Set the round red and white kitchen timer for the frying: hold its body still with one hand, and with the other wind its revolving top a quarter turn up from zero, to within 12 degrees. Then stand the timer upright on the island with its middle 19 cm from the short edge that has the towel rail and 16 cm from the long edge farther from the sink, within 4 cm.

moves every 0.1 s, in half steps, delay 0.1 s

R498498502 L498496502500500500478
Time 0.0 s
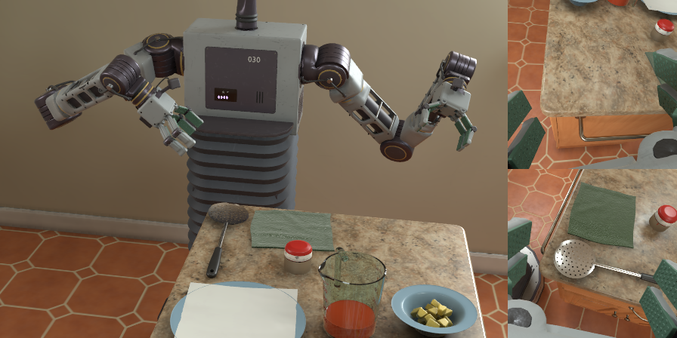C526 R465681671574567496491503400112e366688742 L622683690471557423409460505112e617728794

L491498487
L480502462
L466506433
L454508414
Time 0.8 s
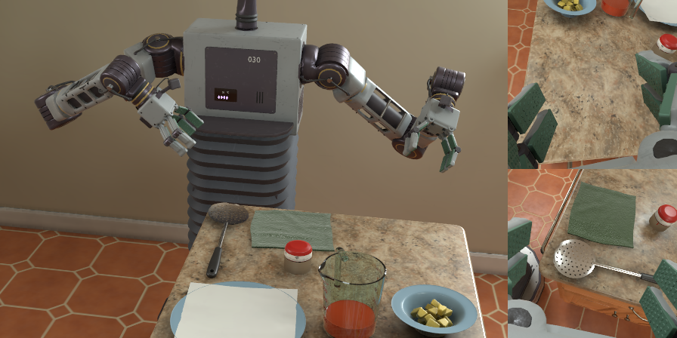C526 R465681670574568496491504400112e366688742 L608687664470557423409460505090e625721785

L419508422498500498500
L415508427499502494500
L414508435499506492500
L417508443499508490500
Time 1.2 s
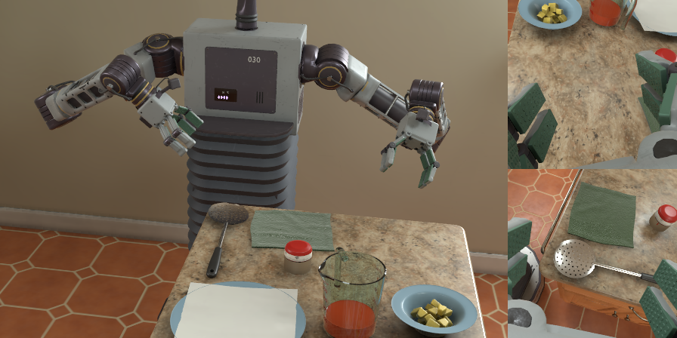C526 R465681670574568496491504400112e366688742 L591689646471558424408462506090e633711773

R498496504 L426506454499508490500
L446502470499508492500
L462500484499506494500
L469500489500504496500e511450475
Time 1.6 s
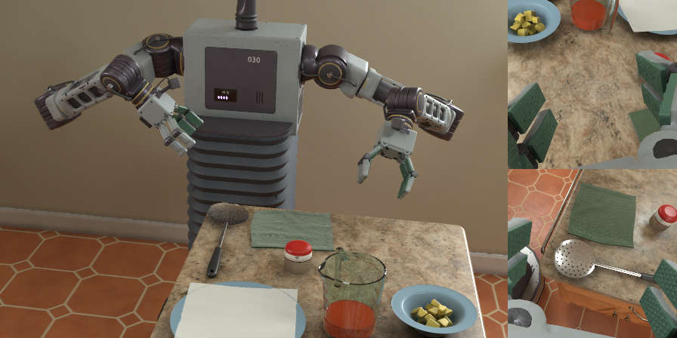C526 R465681670574568496491504400112e366688742 L577691637471561426406468511090e639697761

L470500487500504496500
L470500487500504496500
L470502487500504496500e496480468
L468502487501504494500e486512461
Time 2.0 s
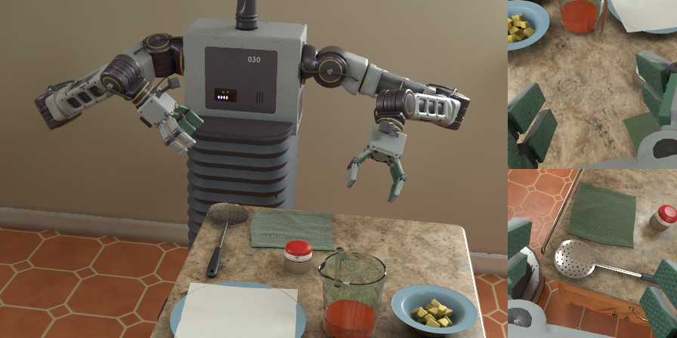C526 R465681671574568496491504400112e366688742 L571692633471562427405472513090e641687756

L464502488501504494500e475536454
L458502488499506494500e464550452
L456504489499506494500e458556450
L456504487501506494500e458546450
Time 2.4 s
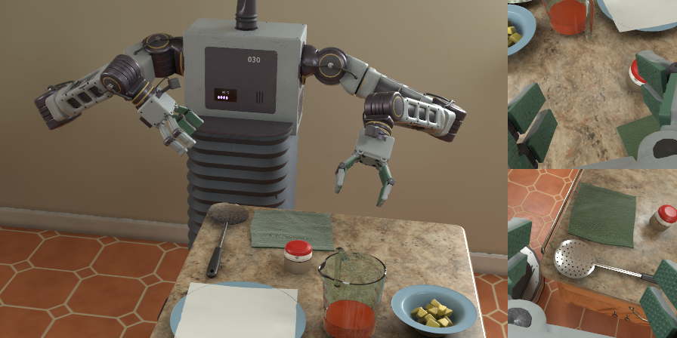C526 R465681671574568496491504400112e366688742 L563694630471564429404476517090e636692748

L446508484501508492500
L427514480502510486500
L409522480502514482500
L400528483504518477500
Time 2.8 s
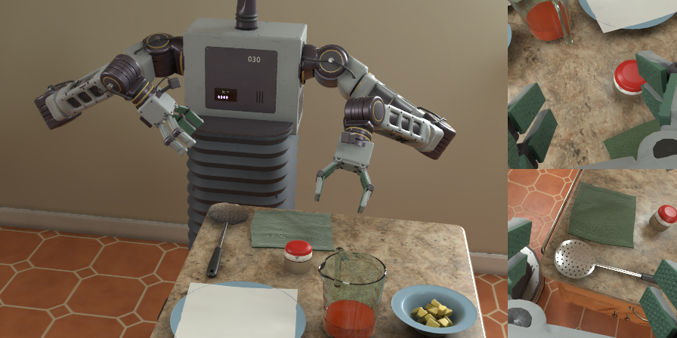C526 R465681671574568496491504400112e366687742 L552696626472567431404482521090e627700736

L408534488503518475500
L435532497502516480500e459502456
L464526504502512486500e481496478
L489512505501506494500
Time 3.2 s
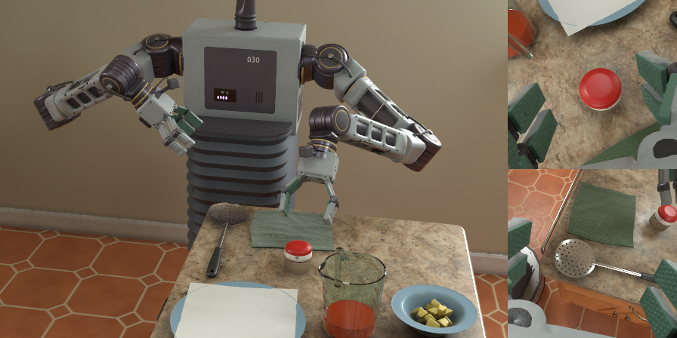C526 R465681670574567496491504400112e366687742 L533705622476574437406499534090e615703722

hold
hold
hold
hold
hold
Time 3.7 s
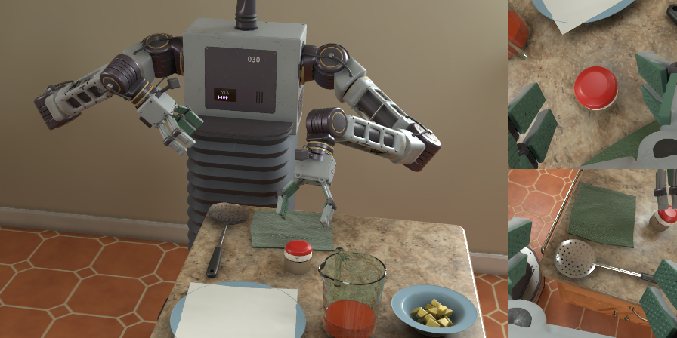C526 R465681671574567496491504400112e366687742 L532706623476574438407500536090e614703721

L500494504
hold
hold
L500496502
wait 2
L498510496
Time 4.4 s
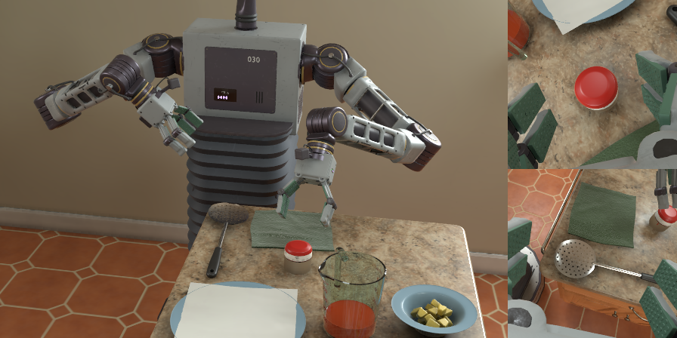C526 R465681671574567496491504400112e366687742 L532705623476574438407500536090e614702721

L494528485
L491544477
L489550473
L491542477
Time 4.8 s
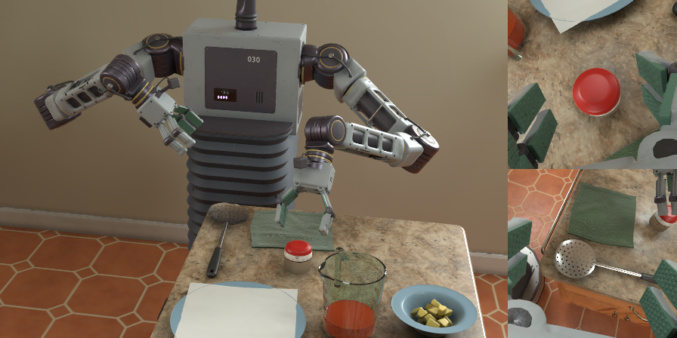C526 R465681671574567496491504400112e366687742 L531711619476574438407500536090e612704721

L494526485
L497512494
L500504500
hold
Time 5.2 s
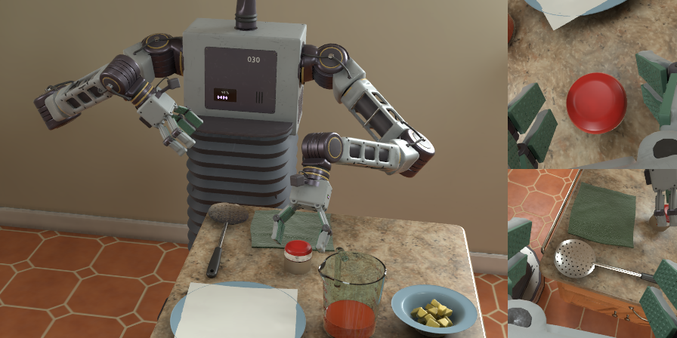C526 R465681671574567496491504400112e366687742 L529718615476574438407500536090e610707720

hold
L500496502500500500460
L500496502500500500460
L500496502500500500460
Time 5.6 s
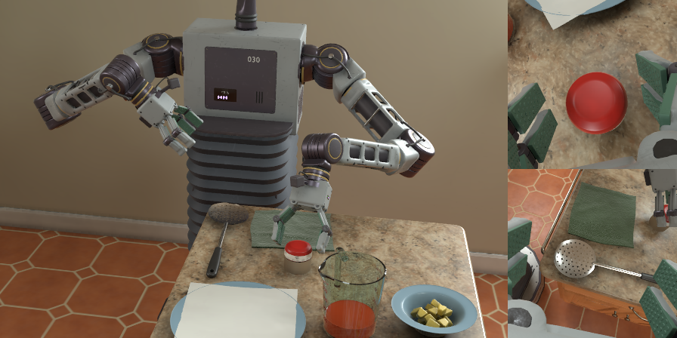C526 R465681671574567496491504400112e366687742 L529719615476574438407500536089e610707721

L498496502500500500470
hold
hold
L500496504
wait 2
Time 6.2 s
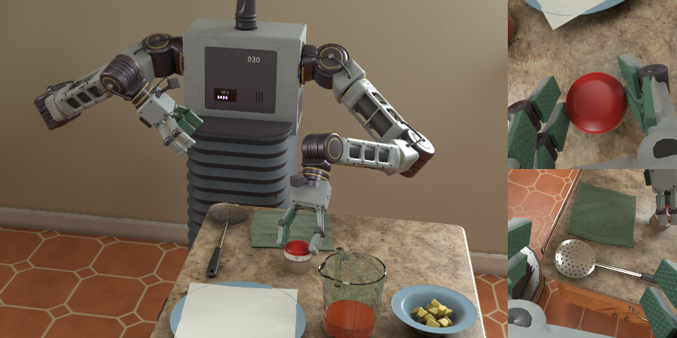C526 R465681671574567496491504400112e366687742 L529719615476574438407500536061e610707720

R519492486500500498478 L500472504501496506500
R538484466498500496500 L498446504503492512500
R557474449498500496500 L501428508506486521500
R568468440498502496500 L500420514509482529500
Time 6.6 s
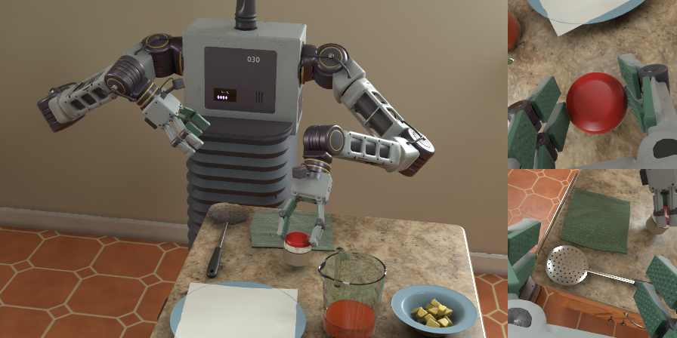C526 R471679665575566496492503400094e370687738 L529712616474574438405493532061e610706720

R571464436498502496500 L500418522509480531500
R571464436495502494500 L499418528507480531500
R571464436495502494500 L498424534507480531500
R574466438495502494500 L499428542510480533500
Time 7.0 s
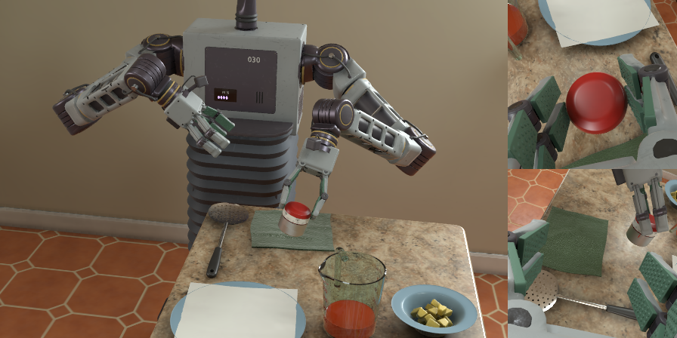C526 R486672651577564495491502400090e384683725 L529695620466571438406469517061e610704719

R578472439495502494500 L497434549510480533500
R578484445495502492500 L500440550509482531500
R566498463 L499450544507484525500
R548506481497502494500e537494486 L498464534506490517500
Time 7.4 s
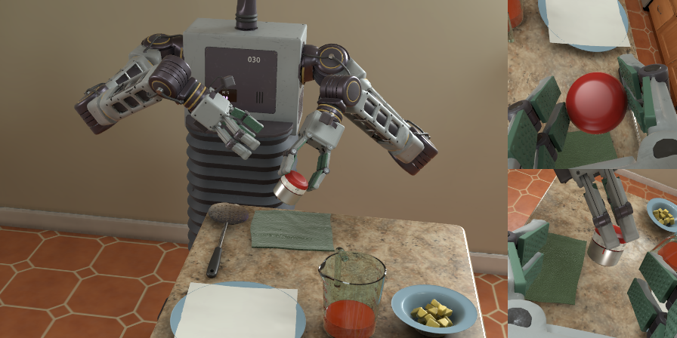C526 R501668639579561494492501400090e401678715 L529683629459567438414449502061e612705721

R523506493e517500494 L496480521503494508500
L497490508500498502500
hold
R498496504 L498496502
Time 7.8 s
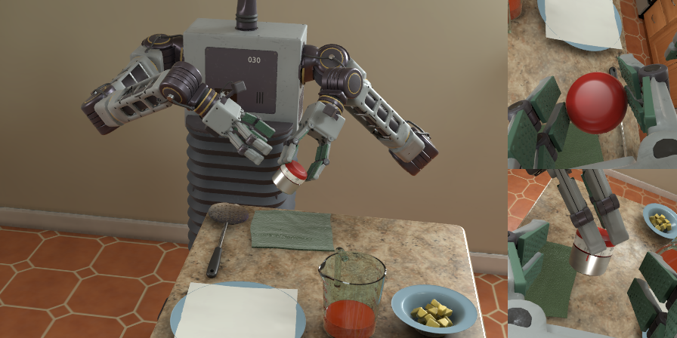C526 R508670636581559493491500400090e406678713 L529679634457565437419442496061e612705721

hold
hold
R496494504
R497494506 L496496504
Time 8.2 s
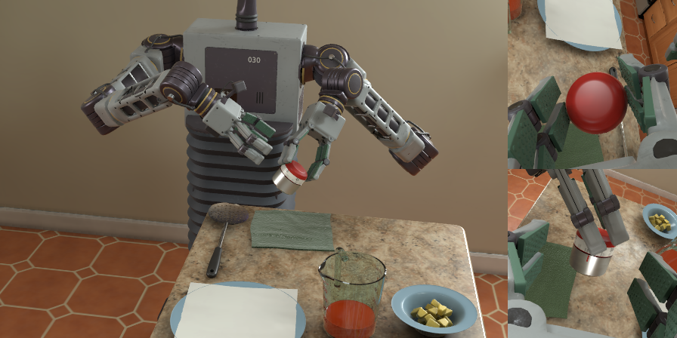C526 R508670636581559493491500400090e406678713 L529679634457565437419442496061e612705722

R497494506
hold
hold
R502522500
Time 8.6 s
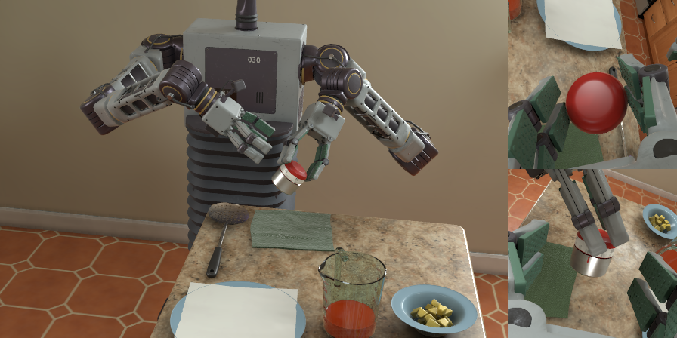C526 R508669637581559493491500400090e405678713 L529679634457565437418442497061e612705722

R508548497
R518566496
R526570495500502498500
R534570494
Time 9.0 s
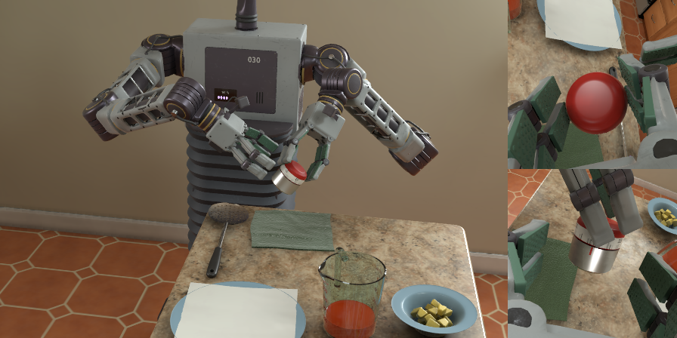C526 R511681635581559493491500400090e407682714 L529679634457565437418442497061e612705722

R540564496
R534544498
R522522500
R508504501
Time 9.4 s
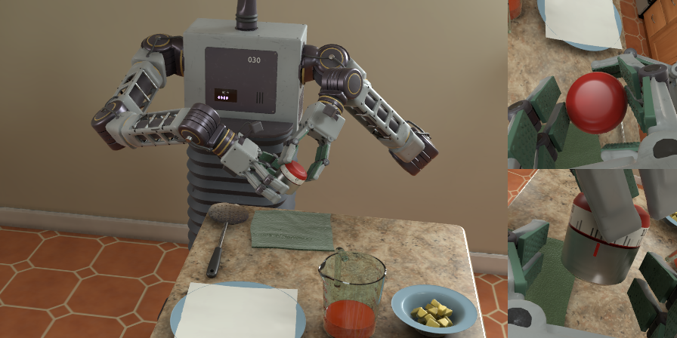C526 R519693634581558492490500400090e412689714 L529679634457565437419442496061e612705722

hold
hold
R496496504500500498460
R498496504500500498460
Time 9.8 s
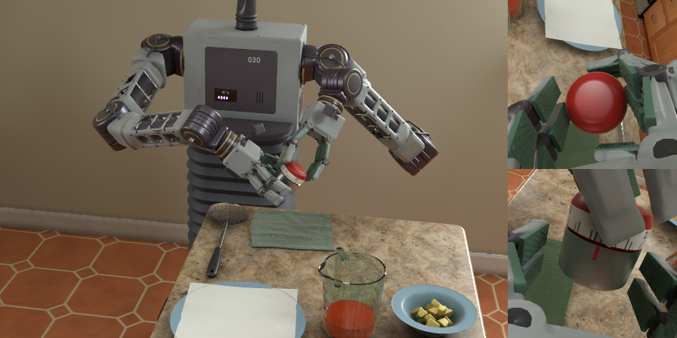C526 R520694634581558492490500401090e413689714 L529679634457565437418442497061e612705722

R498496502498500500460 L498496502
R498496502498500500466
R498496504500500500500
hold
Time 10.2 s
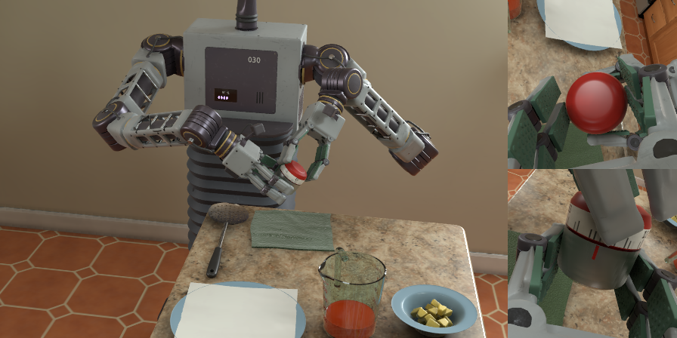C526 R520694634581558492490500401060e412689714 L529679634457565438418442496061e612705721

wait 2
L498494502494506503500
L498494502488516503500
L498496502482524504500
L496496502478528502500
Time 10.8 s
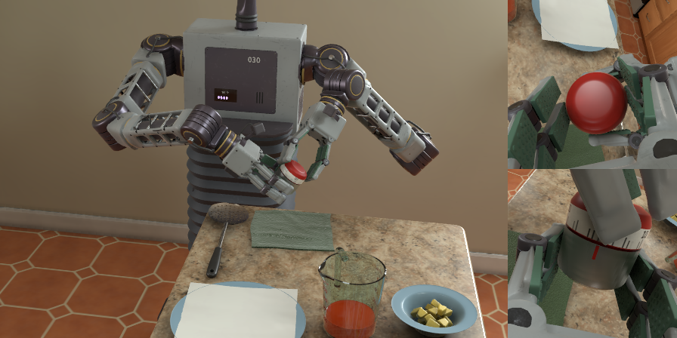C526 R519694634581558492490500401060e412689714 L529679634453562438419442503061e613706723

L496496502476530503500e507522525
L496496502476532505500
L496496502478532504500
L496494502478532504500
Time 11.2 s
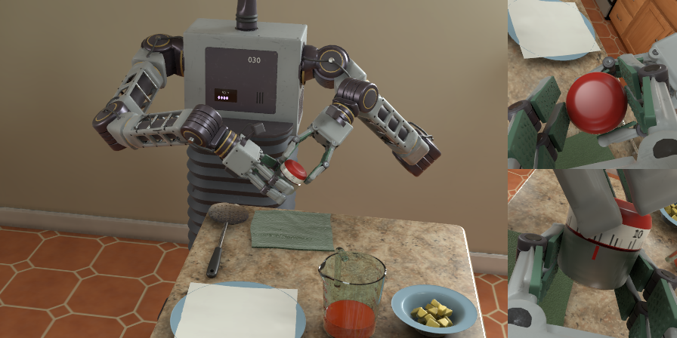C526 R520694634581558491489500401060e412689714 L529679634440553440423443527061e616710730

L496496502478532504500
L494496503478532504500
L494496503478530504500
L494496505478532504500
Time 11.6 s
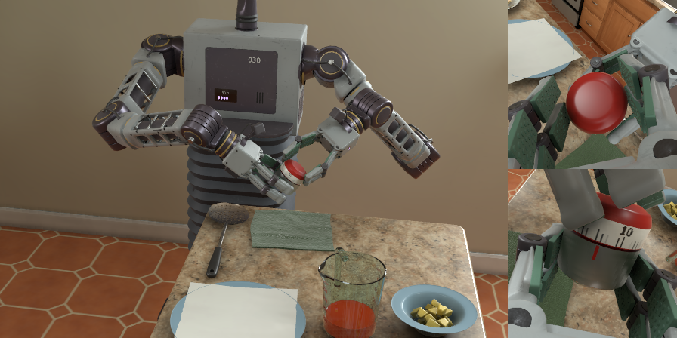C526 R520694634581558491489500401060e412689714 L529679634424541450435449557061e616713733

L494496505478532504500
L494496505478532504500
L494496505478532504500e464518480
L494496505478532504500
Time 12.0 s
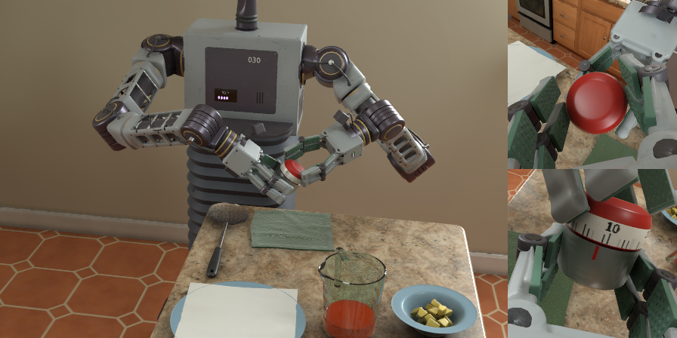C526 R520694634581558491489500401060e412689714 L529679634414533460449458575061e613716732

L494496503478534504500
L492496505478534504500
L494496505478532502500
L494496505478532502500
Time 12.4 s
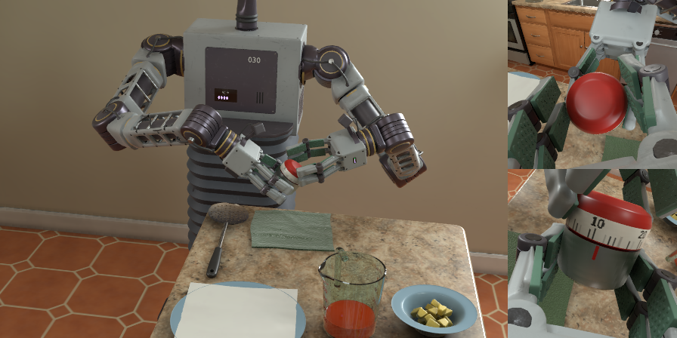C526 R520694634581558491489501401060e412689714 L529679634406526477470472591061e607718728

L494496505478534502500
L494496505480532502500
L494496505484526502500
L495496507490518501500
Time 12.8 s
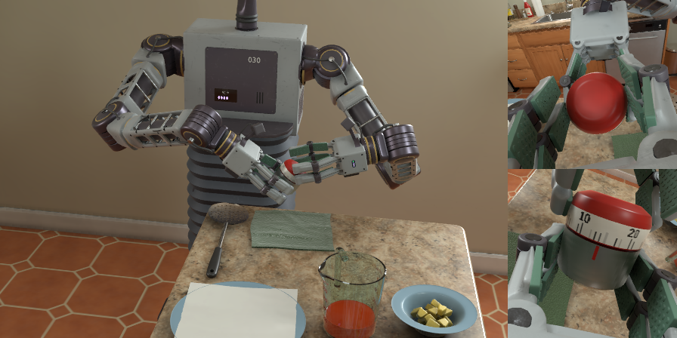C526 R520694634581558491489501401060e412689714 L529679634402522498495490599061e602716721

L495494507494510501500
hold
hold
L494496505
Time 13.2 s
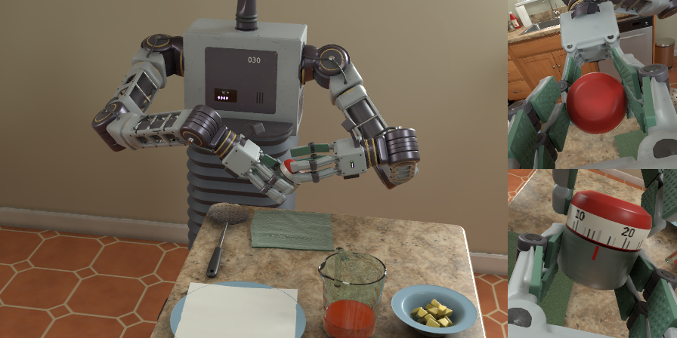C526 R519693634581558492489500401060e412689714 L529679634402521504503496600061e600715719

R500498502500498500540
hold
hold
hold
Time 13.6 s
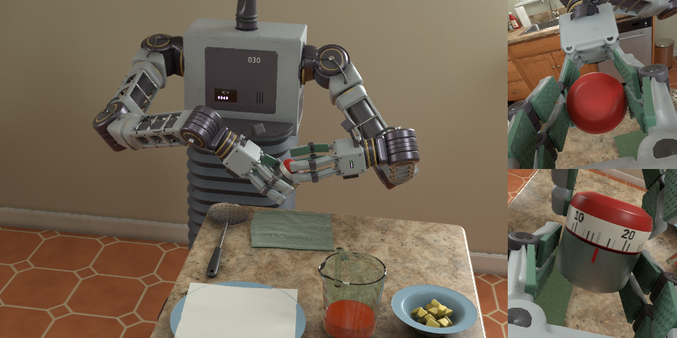C526 R520694634581558492490501400070e413690714 L529679634402521504504496600061e600715719

hold
hold
R492494503
R472480505e484486500 L506498501502494498500
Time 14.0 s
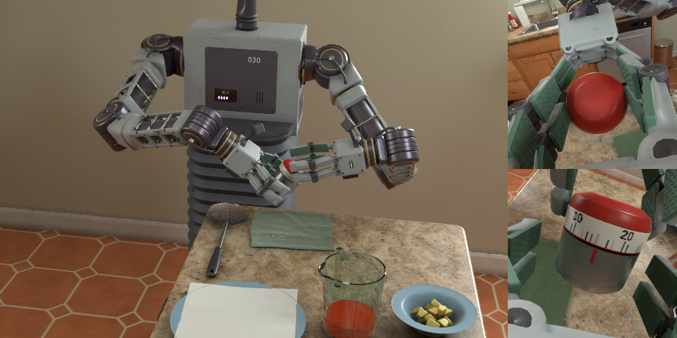C526 R520694634581558492490500400100e413689714 L529679634402521505504495600061e599715719

R451462509e468482504 L516498500503486494500
R433450511501504506500 L532498500507478487500
R429448512501510512500 L548500499508472483500
R429448510502516516500 L562504497508470481500e547488529
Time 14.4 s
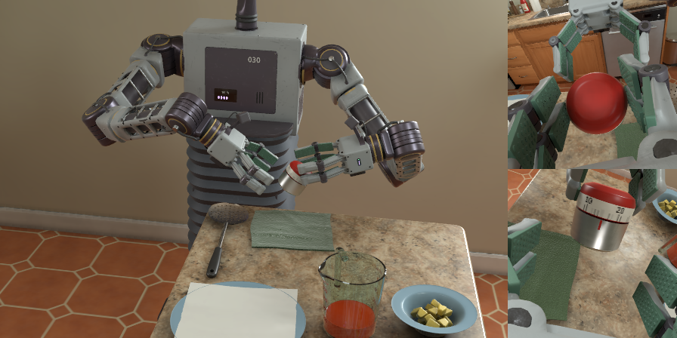C526 R509686635579560490488500401100e406686715 L534679634404528494491491599061e604715722

R433452509504518518500 L568508499508470481500e546486531
R442460506504516518500 L574510498508468481500e548482535
R458470505502512514500 L576514498508468481500e548480537
R478484504 L580520497508468481500e546478537
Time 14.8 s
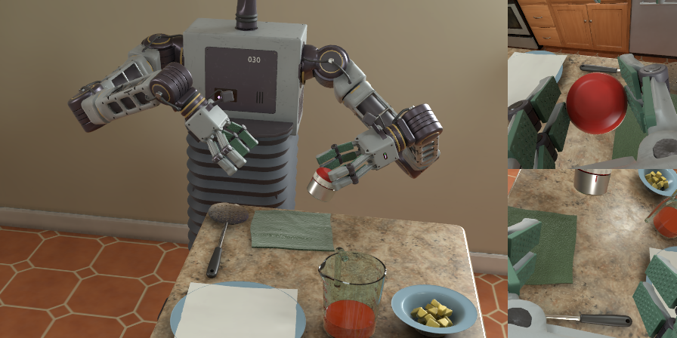C526 R496677636570570482475500403100e396678717 L550682633413542474466488593061e615712730

L582522499510470481500e542478538
L582526499508470481500e540476538
L580532499508468481500e537480540
L577536502508468481500e530482539
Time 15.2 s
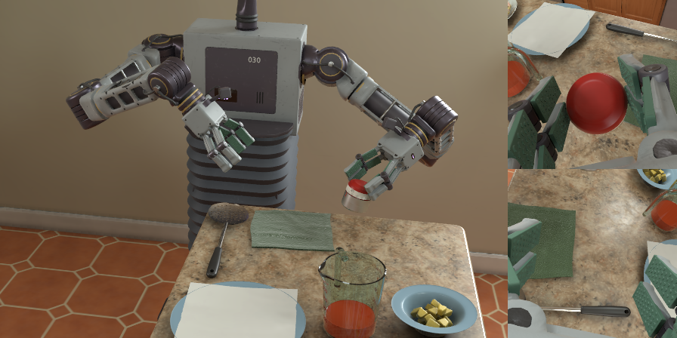C526 R494676636568571481474500403100e395676717 L565687632426554460446489584061e626707740

R496496504 L573540502510468479500e528480535
L566548501510468479500e524484534
L561556501508468481500
L553562502508472483500
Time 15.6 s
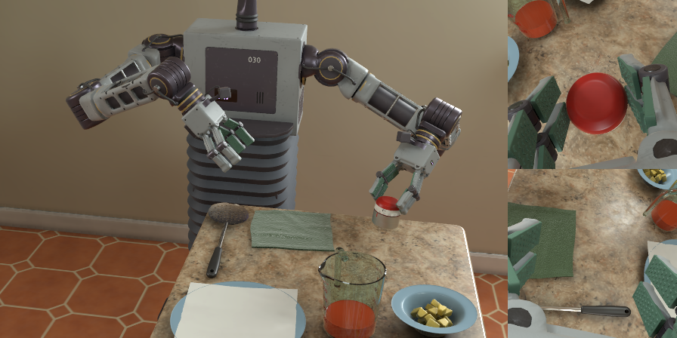C526 R494676636568571481474500403100e395676717 L583699631449568447424494565061e632703749

L545568503506476483500
L530566503503484490500
L516560502
L506542503
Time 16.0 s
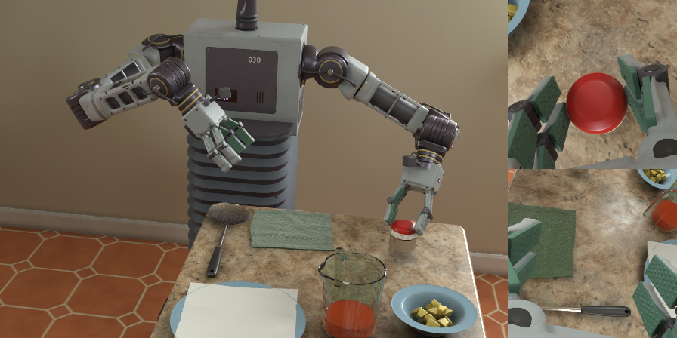C526 R494676636568571482474500403100e395676717 L592712631463574444415499553061e634704756

L500524504
L498508504
hold
hold
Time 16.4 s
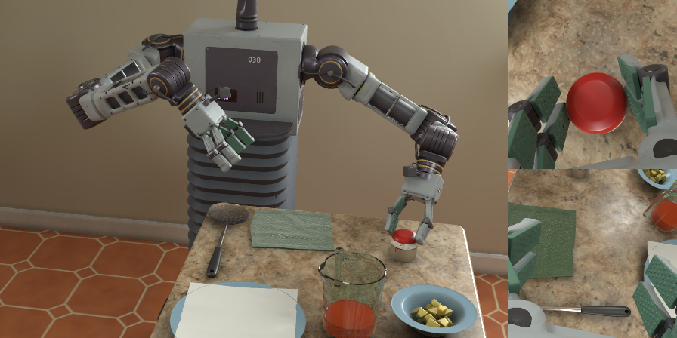C526 R494676636568571481474500403100e395676717 L593719631464574443415499553061e634706758

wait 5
R498498500
hold
hold
R498496504
L498496502500500500500
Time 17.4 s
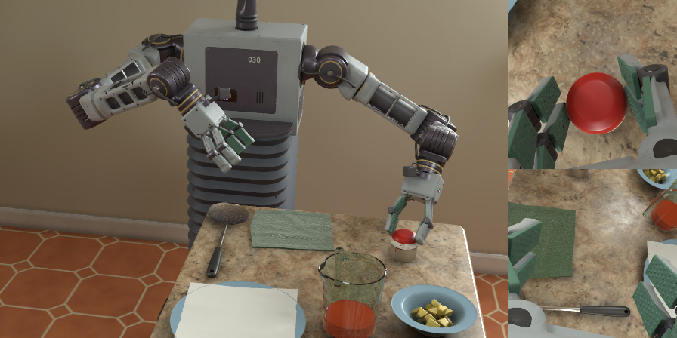C526 R494676636568571482474500403100e395676717 L593719631464574443415499553061e634706758

hold
hold
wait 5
L498496504500500500529
hold
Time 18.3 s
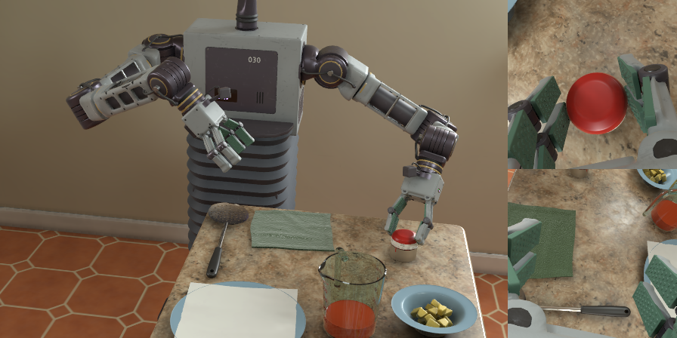C526 R494676636568571482474500403100e395676717 L593719631464574443415499553061e634706758

hold
L498496502
hold
hold
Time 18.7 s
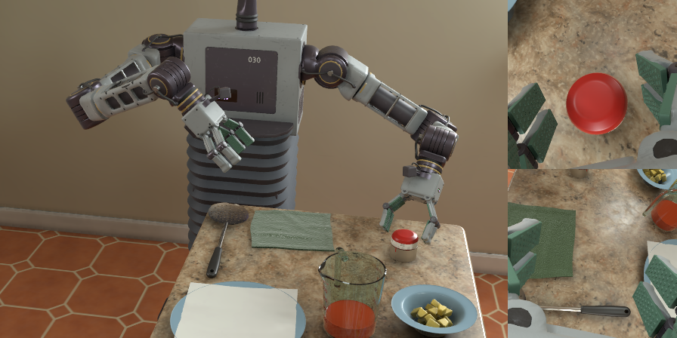C526 R494676636568571482474500403100e395676717 L593719631464574443415499553090e634706758

L501492506
L510474521502500500500
L518456534502500500522
L522440540
L524430540
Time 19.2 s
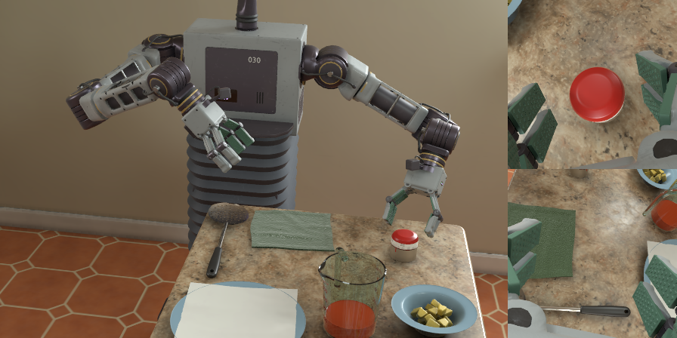C526 R494676636568571482474500403100e395676717 L595714634464574444415499553091e635705761

L524422538
L524426534
L517440526
L512456519
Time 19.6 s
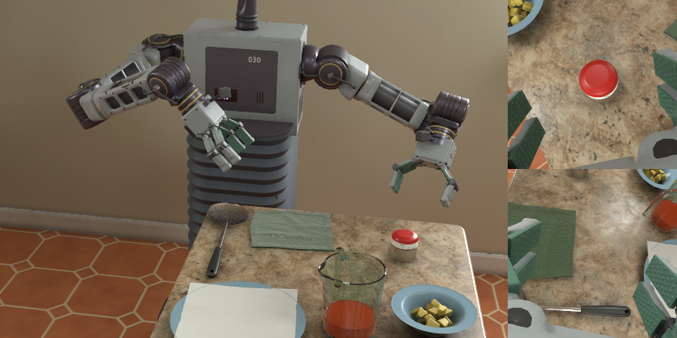C526 R494676636568571481474500403100e395676717 L601699642464574443415499552112e636703763

L505474510
hold
hold
hold
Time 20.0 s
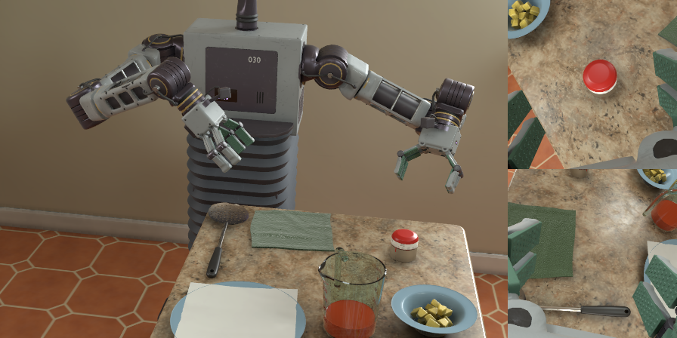C526 R494676636568571482474500403100e395676717 L602694644464574444415499553112e637701763

hold
hold
hold
hold
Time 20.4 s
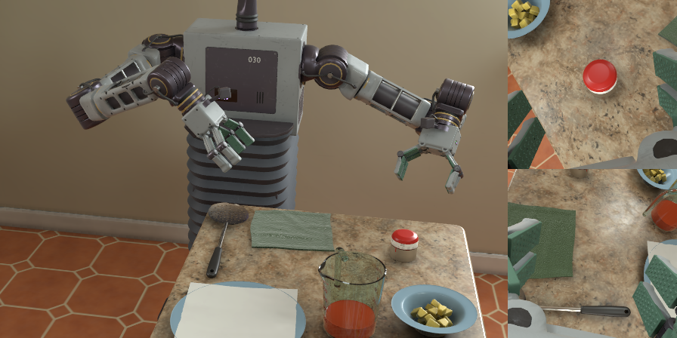C526 R494676636568571482474500403100e395676717 L603694644464574444415499553112e637701763

hold
hold
hold
